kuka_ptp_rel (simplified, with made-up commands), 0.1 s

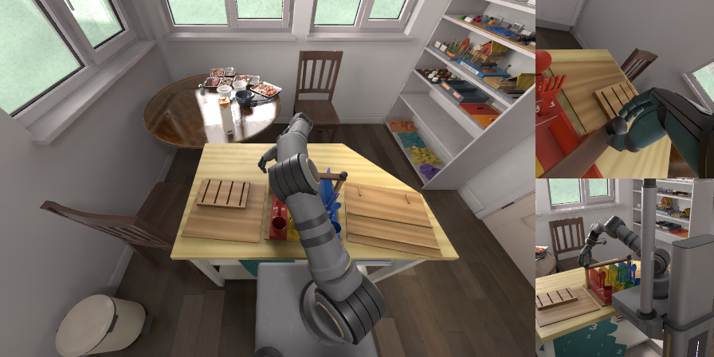R joints -34 54 -48 73 -108 -89 57, 523 147 173, 0 -1 -100, -21 98 -1, 34, tips 13 16 104, 18 63 106, 3 63 105. Torso joints 585. Base. Head 0 52. Camera 16 160 751, 62 0 -78, 0 -100 0

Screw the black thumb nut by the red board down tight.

PTP_REL {A1 0.73, A2 0.60, A3 0.45, A4 -1.45, A5 -0.27, A6 -1.19, A7 -0.66}
GRIP(34.7)
